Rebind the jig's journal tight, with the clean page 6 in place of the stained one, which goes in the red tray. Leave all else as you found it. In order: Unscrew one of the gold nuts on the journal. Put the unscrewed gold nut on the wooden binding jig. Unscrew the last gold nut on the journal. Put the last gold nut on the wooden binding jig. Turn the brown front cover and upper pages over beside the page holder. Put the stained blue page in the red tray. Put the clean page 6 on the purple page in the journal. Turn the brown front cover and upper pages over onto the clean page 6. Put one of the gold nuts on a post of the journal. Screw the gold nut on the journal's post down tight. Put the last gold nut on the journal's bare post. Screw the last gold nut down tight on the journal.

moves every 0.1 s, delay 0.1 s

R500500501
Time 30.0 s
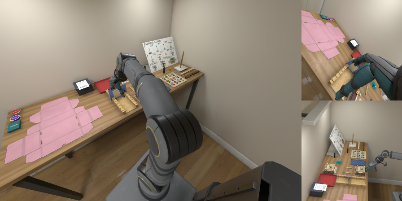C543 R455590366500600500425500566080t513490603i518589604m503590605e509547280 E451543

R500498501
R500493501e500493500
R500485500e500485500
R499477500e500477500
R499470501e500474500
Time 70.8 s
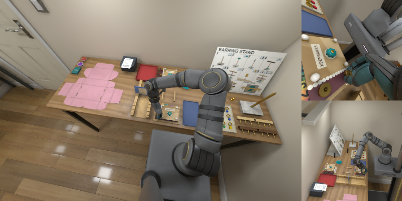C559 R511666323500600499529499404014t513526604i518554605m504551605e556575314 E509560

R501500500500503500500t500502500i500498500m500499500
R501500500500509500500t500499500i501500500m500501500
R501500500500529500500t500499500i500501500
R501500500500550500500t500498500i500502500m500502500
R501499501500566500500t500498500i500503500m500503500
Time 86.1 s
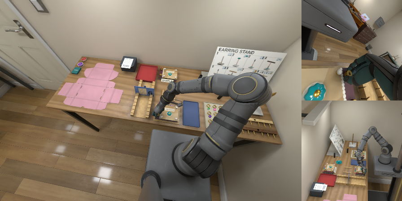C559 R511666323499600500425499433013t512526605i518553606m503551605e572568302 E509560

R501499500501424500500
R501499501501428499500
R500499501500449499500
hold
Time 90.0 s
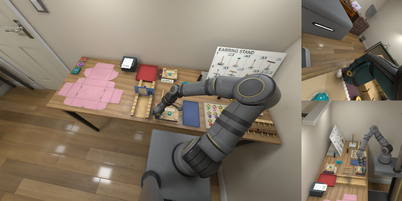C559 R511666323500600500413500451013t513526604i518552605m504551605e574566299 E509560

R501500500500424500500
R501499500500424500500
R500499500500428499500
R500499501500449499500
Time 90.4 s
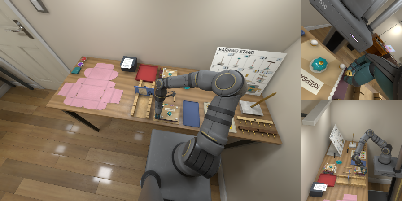C559 R511666323499600500495500400013t513525604i518552605m504551605e560575313 E509560

R500499500500473499500
hold
hold
hold
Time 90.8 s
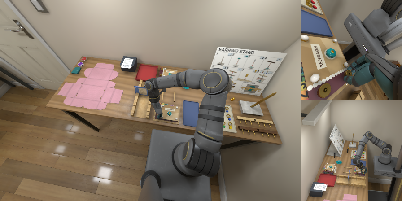C559 R511666323500600499529499404013t513525604i518552605m504551605e556576314 E509560

hold
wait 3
R501499499500503500500t501508498i499495499m500497499
R501499499500509500500t500499500i500499500m500499500
R501499499500529500500i500501500m500501500
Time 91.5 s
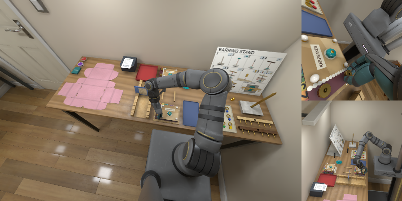C559 R511666323500600499527499404014t513525604i518553605m504551605e556575314 E509560

R501500500500550501500t500499500i500502500m500502500
R501500500500567500500t500499500i500503500m500503500
R501500500500573500500t501498500i500503500m500504500
R501499500500574500500t501495500i500505500m500506500
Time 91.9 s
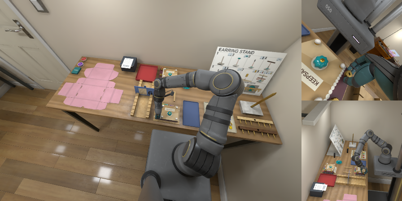C559 R511666323500600500461500408020t513522605i518555606m504554605e566572308 E509560

R501499501500574500500t500496500
R501499501500574501500t500498500
R501500501500571501500
R502500500500551500500t500501500
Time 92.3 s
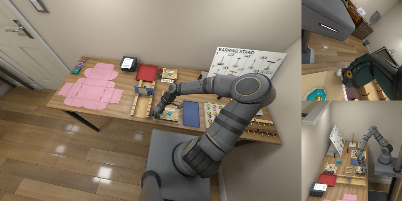C559 R511666323500600500404500470028t513519605i518559606m504559605e575564295 E509560

Ri499500500
R501500500500508500500
hold
hold
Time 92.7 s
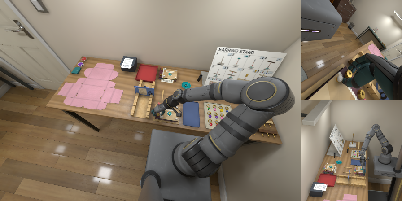C559 R511666323500600500400500494027t513519605i517559606m504559605e576562291 E509560

Rt499503500i500496500m500497500
Rt499505500i500494500m500495500
Rt500505500i500494500m500495500
Rt500505500i500494500m500494500
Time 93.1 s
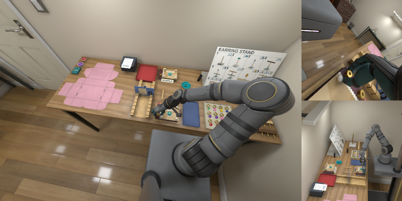C559 R511666323500600500400500494019t513523605i517555606m504555606e576562291 E509560

Rt500504500i500499500m500494500
Rt500500499m500497500
Rt500506498i500494498m500499498
Rt501511497i500491497m500497498
R501500500500496500500i500491497
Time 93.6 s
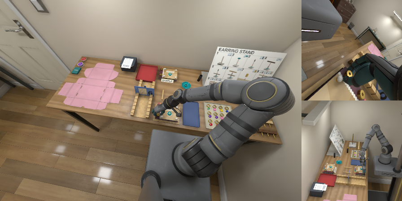C559 R511666323500600500400500494015t513525604i518553605m504553605e576562291 E509560

R500499500500475500500e494506514
R500499500500451500500t501510497
R500499501500432500500
R500499501500425500500t501512496i499491497m500497498
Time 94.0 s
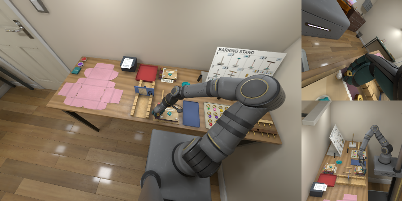C559 R511666323500600500413500451014t513525604i518553605m504552605e574566298 E509560

R501499500500424500500t500514496i499490497m500496498
R501499500500424500500
R501499500500424500500
R500499500500427499500
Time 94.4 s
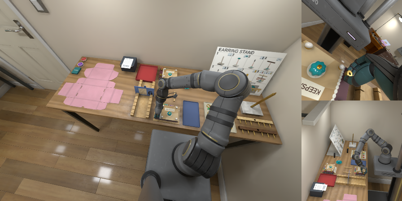C559 R511666323499600500483500401014t513526604i518553605m503552605e564574311 E509560

R500499500500448499500
hold
R501499500500492500500
hold
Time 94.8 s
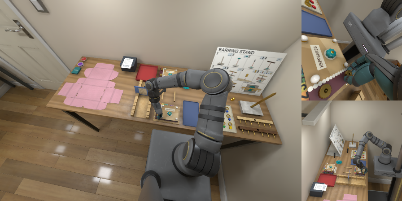C559 R511666323500600500528500404014t513526604i518553605m503552605e557576314 E509560

hold
R500499500500503500500t500511497i500492498m500497499
R500499500500509500500t500504499i500497499m500499500
R501500500500529500500t500499500i500501500m500501500
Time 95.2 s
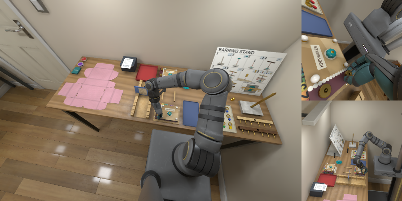C559 R511666323500600500526500403014t513525604i518553606m503552605e557575314 E509560

R501500499500550500500t500499500m500501500
R501499500500567500500t500498500i499502500m500502500
R501499500500573500500t500498500i500502500m500503500
R501499500500574500500t500495500i500505500m500505500
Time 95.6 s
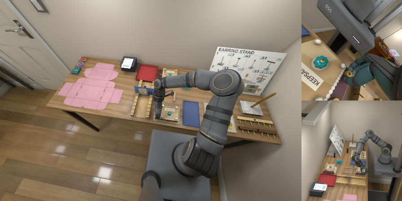C559 R511666323500600500460500408019t513523605i518555606m503554605e567572308 E509560

R501500500500574501500t500496500m500505500
R500500500500574501500
R501500500500570501500t500499500
R502500500499550500500
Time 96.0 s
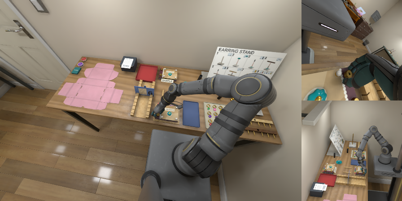C559 R511666323500600500404500471027t513519605i518559606m503559605e575564295 E509560

hold
hold
hold
hold
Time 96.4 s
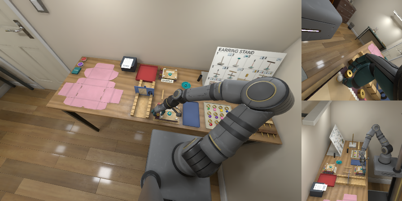C559 R511666323500600499400500493027t512519605i518559606m503559605e576562292 E509560

R500499500
Rt500504500i500496500m500497500
Rt500506500i500494500m500495500
Ri500494500m500495500
Rt500505500i500493500m500495500
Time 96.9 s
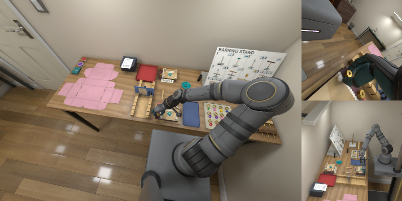C559 R511666323500600499400500493020t513523605i518555606m503556605e576562291 E509560

Rt500505500i500498500m500495500
Rt500500499i500499499m500495500
Rt500502500i500495499m500499500
Rt501508498i499491498m500498499
Rt501514496i499488497m500497498
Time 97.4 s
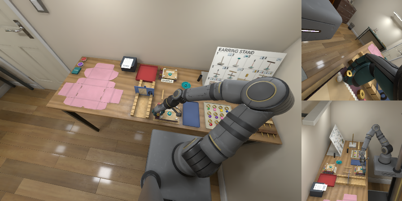C559 R511666323500600499400500493015t513525605i518553606m503552606e576562292 E509560

Rt501517495i499487496m501495498
R501500500500496500500t501514496i499488496m501496498
R500500500501476500500t501511497i499490497m500497499e494506513
R500500500501451500500
R500500501500433500500
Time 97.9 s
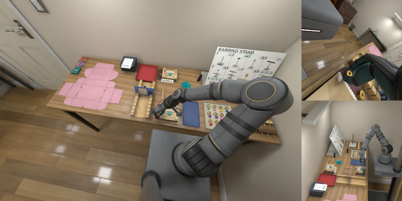C559 R511666323500600500401500486014t513526605i518553606m504552605e576562293 E509560

R501500501500425500500
R501500501500424500500t500514495i500489496
R501500500500423500500t500515495i500488496m501497498
R500500500500424500500t500516495m501496498
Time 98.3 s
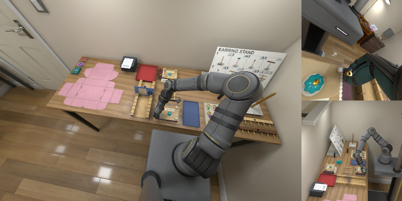C559 R511666323499600500452500412013t513525605i518552606m503551605e567572308 E509560

R500499500500428499500t501516495
R500499500500449499500
R500499500500472499500
R500500500500491500500
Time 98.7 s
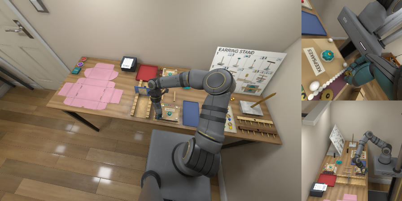C559 R512666323500600500521500402013t513525604i519552606m504551605e558575314 E509560

Rt501514496i498490497m500497499
Rt501511497i499491497
Ri499491497
hold
R501499500500501500500t500506499i499495499m500499500
R501499500500504500500t499500500i499500500m501500500
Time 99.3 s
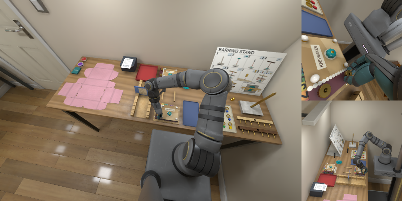C559 R511666323500600499529499404014t513525605i519552606m503551605e557576314 E509560

R501500500500518500500t500499500i500501500m500501500
R500500500500540500500t500499500i500502500m500502500
R501500500500560500500t500498500i500502500m500502500
R501499500500571500500t500498500i500503500m500503500
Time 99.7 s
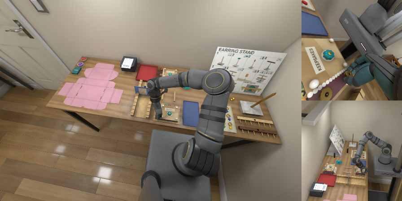C559 R511666323500600500502500400018t512523605i518554606m504553605e562574312 E509560

R501499500500574500500t500495500i500507500m500506500
R501499501500574500500t500497500i500505499
R501500501500574500500
R501500500500574501500i499500500
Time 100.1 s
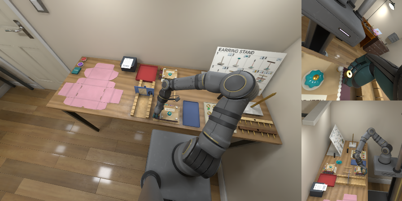C559 R511666323500600500433500426026t512520605i518560606m504558605e571569304 E509560

R501500500500561501500i499499500
R502500500500538500500
hold
hold
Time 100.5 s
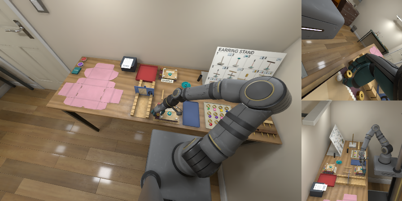C559 R511666323500600500400500493027t512519605i517559606m504559605e576562292 E509560

hold
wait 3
R499500500
hold
hold
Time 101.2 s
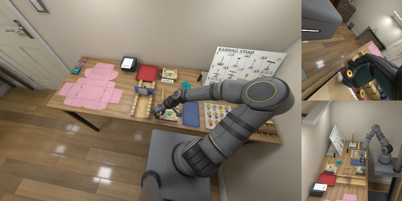C559 R511666323500600500400500493027t512519605i517559606m504559605e576562292 E509560

hold
hold
Rt501507500i500494500m500495500
hold
Ri500494500m500495500
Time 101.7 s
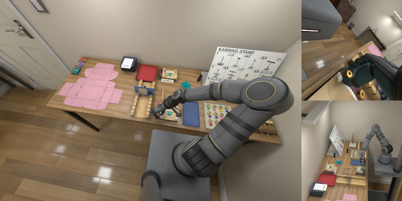C559 R511666323500600500400500493019t513523605i517555606m504556605e576562292 E509560

Rt500501500i500494500m500494500
Ri500499500m500495500
Rm500494499
Rt500504499i500496499m500499499
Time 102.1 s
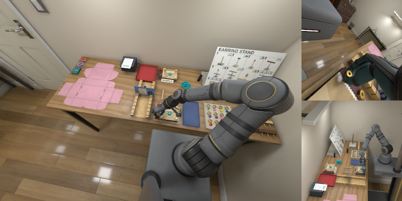C559 R511666323500600500400500493016t513523605i517554606m504551606e576562292 E509560

Rt501509498i500491498m500498499
Rt501514496i500489497m500497498
hold
R501499501500487501500
R500499501500463501500e493512520
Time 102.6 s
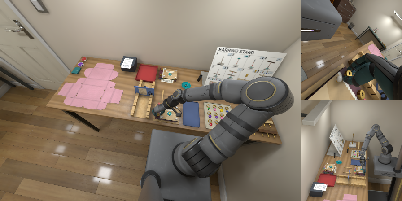C559 R511666323500600500400500491014t513525605i518552606m503551605e576562292 E509560

R500499501500440501500t501512497
R500499500500428500500
R501499500500424500500t501514496i499489496m500497499
R501500500500424499500t501515495i499488496m500496499
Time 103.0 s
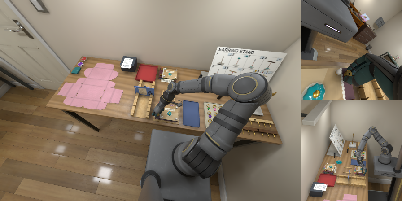C559 R511666323499600500426499433014t513525605i518552606m503550605e573567300 E509560

R501500500500423500500t501517495i499487496
R501500500501423500500
R500499500500437500500
R500499501500461499500t503516495
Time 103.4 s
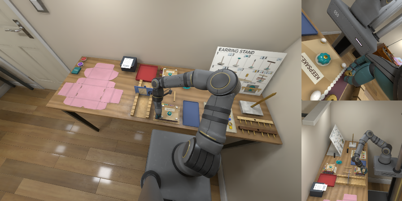C559 R511666323499600500515500401013t512525605i519552606m503550605e559575313 E509560

R500499501500484499500
hold
hold
R501498500
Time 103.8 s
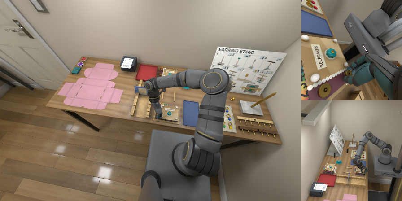C559 R511666323500600499529499404013t513525605i519552606m503550605e556576314 E509560

R501496500
R501495500
hold
R501497500
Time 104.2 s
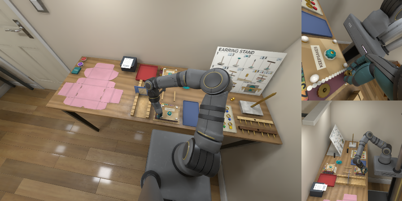C559 R511664323500600499529500404013t513525605i519552606m503550605e557575314 E509560

hold
hold
hold
R500493501
R501488506500502500500
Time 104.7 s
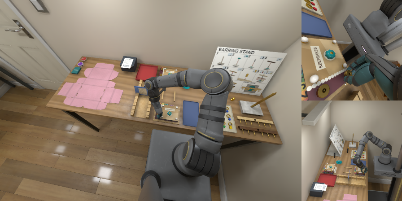C559 R511664323500600499529499404013t513525605i519552606m503550605e557575313 E509560

R502488519500508500500
R504494534500515500500
R505499550500521500500
R506501559500524500500
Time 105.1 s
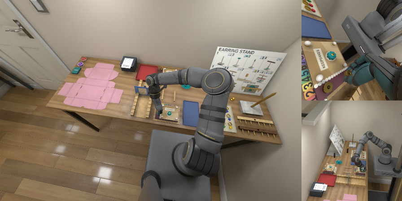C559 R512661328500600499521500402013t513525605i519552606m503550605e557575314 E509560

R506501564500526500500
R506501565501527500500
R506502565501528500500i498486495m501496498
R505503564501527500500
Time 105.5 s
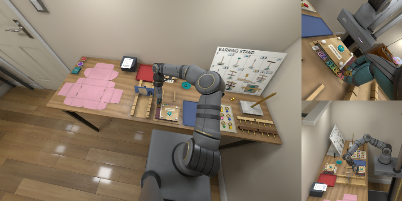C559 R514661352500600499488499401013t513525605i519552606m503550605e554587320 E509560

R504508556501524500500
R504515545501519500500
R503522528501512500500
R502525514
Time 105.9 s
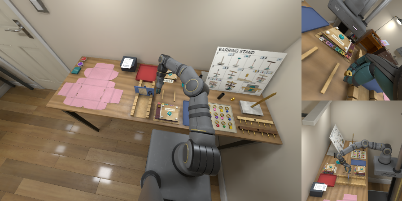C559 R515664369500600499464499407013t513525605i517552606m504550605e547598323 E509560

R501524504
R500520500
R500513500
hold
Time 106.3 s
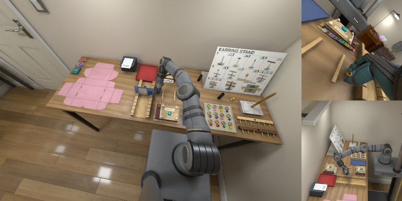C559 R515672372500600500459500409013t513525605i517552606m504550605e543607324 E509560

hold
hold
R501500500
hold
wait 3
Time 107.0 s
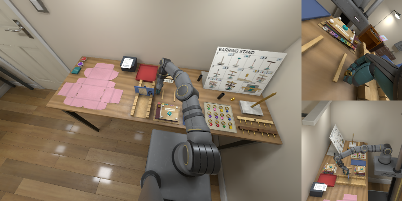C559 R515673372500600500459500409013t513525605i517552606m504550605e542608324 E509560

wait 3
Rt500516495i500487495m500497499
Rt500508498i500494498m500499500
Rt501500500i499500500m500501500
Rt501499500i499501500
Rt501499500i500502500m500502500
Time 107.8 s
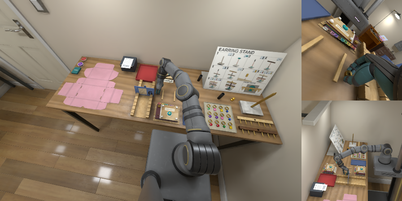C559 R515673372500600500459500409015t513524605i517552606m503551605e542608324 E509560

Rt500499500i500503500m500502500
Rt500497500i500504500m500504500
Rt499492499i500511499m500509500
Rt499489499i500513499m500510500
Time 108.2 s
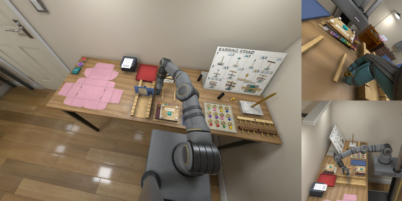C559 R515673372500600500459500409019t514522605i517555606m503553605e542608324 E509560

Ri501512499
Rt500498500i501503500
Rt500502500i501498500
Ri500496500
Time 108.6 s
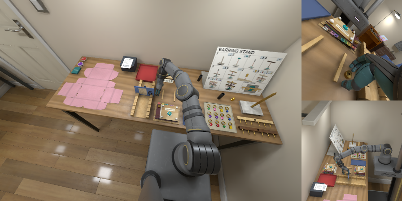C559 R515673372500600500459500409039t513513604i518567605m503563605e542608324 E509560

R500498500
R500497500
R500492500
R501487500
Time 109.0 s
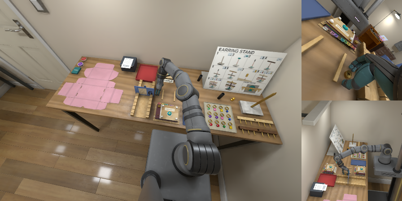C559 R515673372500600500459500409035t513515604i518564605m503563605e542608324 E509560

R501486500
hold
R501496499
hold
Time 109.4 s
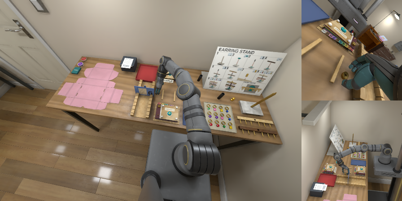C559 R515669372500600500459500409035t513515604i518564605m503563605e543605324 E509560

hold
R500498500m500501500
R501492500
R503485499500501500500
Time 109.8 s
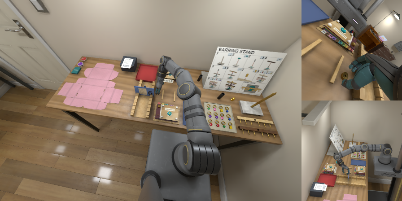C559 R515669372500600500459500409035t513515604i518564605m503563605e543605324 E509560

R514480492500506500500
R524480483500512500500
R524483466500517500500
R515486451500520501500
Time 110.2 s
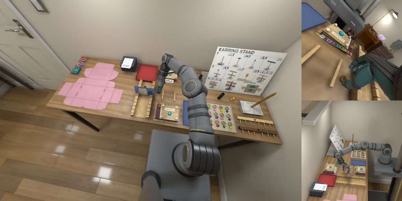C559 R519664370500600500454500411036t513515604i518564605m503564605e551597323 E509560

R498489440499519501500
R486491437499518500500
R478494442499514500500
R477497450499511500500
